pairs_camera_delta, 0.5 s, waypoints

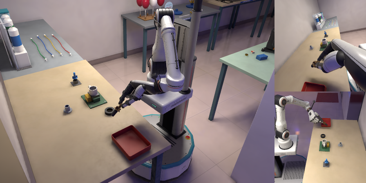R -75 60 1178, -69 72 2, -50 -50 71, 0, tips 21 51 176, 23 79 179, 9 64 89, -14 60 80, -31 60 72. Base. Camera 866, 1 -82 -57

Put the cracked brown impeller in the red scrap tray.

position x=+75 y=+66 z=-60 rotation rx=-0.3 ry=+1.9 rz=+0.7 grip=+1 thumb thumb_x=+3 thumb_y=+20 thumb_z=-7 index index_x=+4 index_y=-19 index_z=-7 middle middle_x=+0 middle_y=-1 middle_z=+0 ring ring_x=+0 ring_y=+0 ring_z=+0 little little_x=+1 little_y=+0 little_z=+0 | base forward=+0 left=+0 turn_left=+0.0
